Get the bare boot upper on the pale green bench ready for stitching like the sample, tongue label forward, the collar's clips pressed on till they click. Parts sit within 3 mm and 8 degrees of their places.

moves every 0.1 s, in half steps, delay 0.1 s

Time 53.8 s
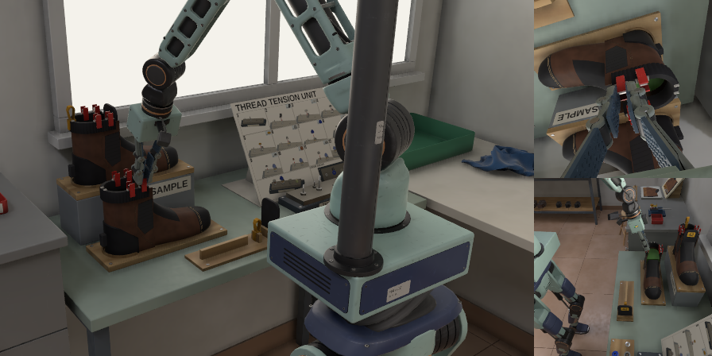C522 R438639581478593528421500438011e504509527

R499528499
R499536499
R497538500
hold
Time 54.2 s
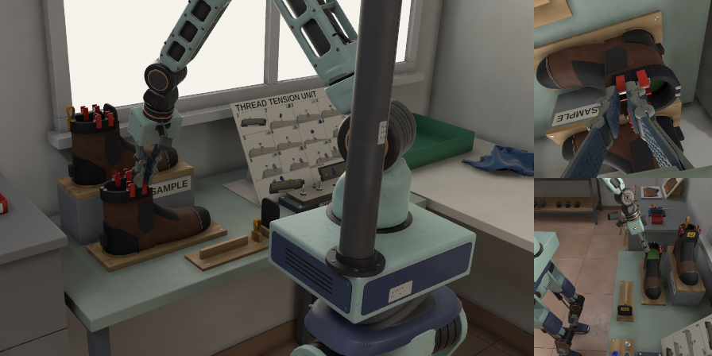C522 R438640581476593530421500438011e502510527

hold
R500526500
R500516500
R500506500
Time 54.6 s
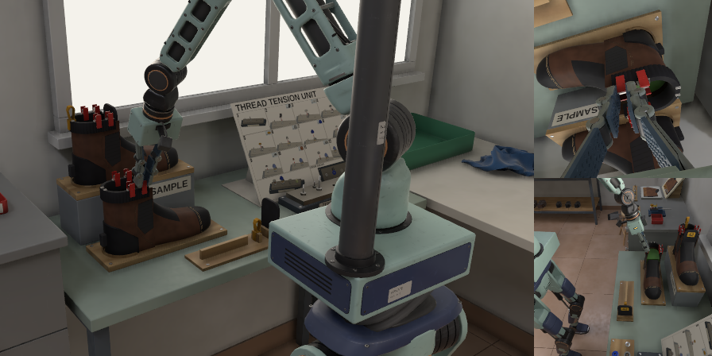C522 R438640581477593529421500438011e503510527

R500498500
R499496499
hold
hold
R500494500499500499510
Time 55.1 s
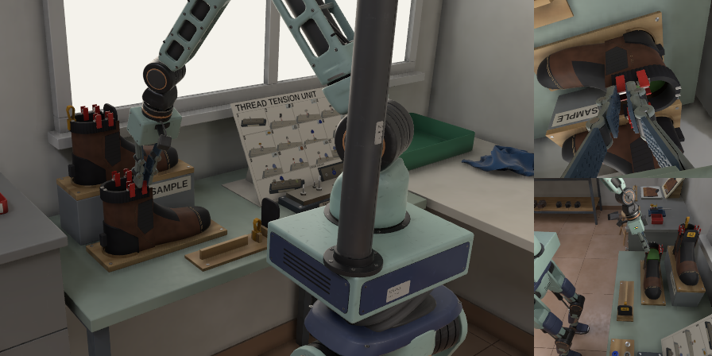C522 R438640581477593529421500438011e503510527

R500496500499500499507
R501496499
hold
hold
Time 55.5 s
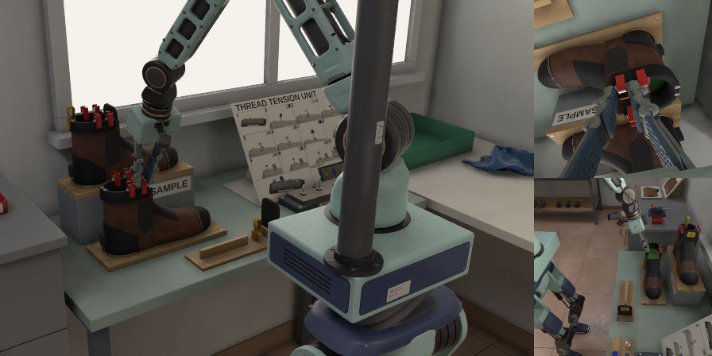C522 R438639581478593528421500438018e503510527

hold
R500478500
R505458503500500500510
R535462512
